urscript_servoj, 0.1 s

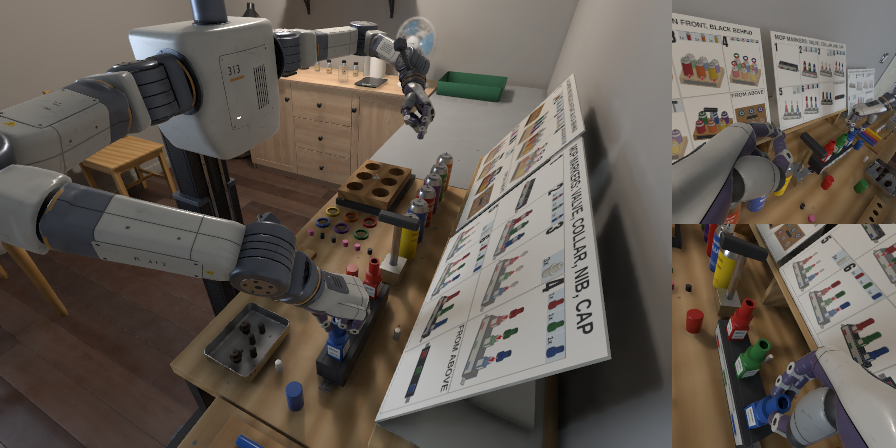R joints 98 71 -116 101 109 -39 -27, 521 -318 132, -6 4 -100, 70 71 -2, 13, tips 14 31 124, 24 58 125, 6 59 125, -10 42 56, -22 42 51. L joints 89 76 -93 121 121 -33 23, 455 154 284, -26 -72 -64, -94 34 0, 0, tips 33 -78 95, 28 -110 121, 5 -40 64, -9 -38 59, -22 -37 55. Torso joints 782. Base. Camera 684 -635 601, -37 71 -60, 89 46 -1
servoj([1.7026, 1.2414, -2.0231, 1.7622, 1.9009, -0.6722, -0.4692]) # right
rq_move(221) # right
set_thumb([0.014, 0.031, 0.124]) # right
set_index([0.024, 0.058, 0.125]) # right
set_middle([0.006, 0.059, 0.125]) # right
set_ring([-0.010, 0.042, 0.056]) # right
set_little([-0.022, 0.042, 0.051]) # right
servoj([1.5518, 1.3273, -1.6316, 2.1101, 2.1086, -0.5791, 0.4086]) # left
rq_move(255) # left
set_thumb([0.033, -0.078, 0.095]) # left
set_index([0.028, -0.110, 0.121]) # left
set_middle([0.005, -0.040, 0.064]) # left
set_ring([-0.009, -0.038, 0.059]) # left
set_little([-0.022, -0.037, 0.055]) # left
set_torso([0.782])
set_base([0.000, 0.000, 0.0000])

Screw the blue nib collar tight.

servoj([1.8060, 1.2695, -2.1428, 1.8896, 1.4974, -0.5874, 0.1609]) # right
rq_move(255) # right
set_thumb([0.017, 0.046, 0.119]) # right
set_index([0.022, 0.049, 0.122]) # right
set_middle([0.006, 0.052, 0.122]) # right
set_ring([-0.011, 0.042, 0.056]) # right
set_little([-0.022, 0.042, 0.050]) # right
servoj([1.5564, 1.3268, -1.6302, 2.1107, 2.1068, -0.5830, 0.4154]) # left
set_index([0.028, -0.111, 0.121]) # left
set_middle([0.005, -0.041, 0.064]) # left
set_ring([-0.010, -0.038, 0.058]) # left
set_little([-0.022, -0.037, 0.054]) # left
set_torso([0.780])
set_base([0.000, 0.000, -0.0001])
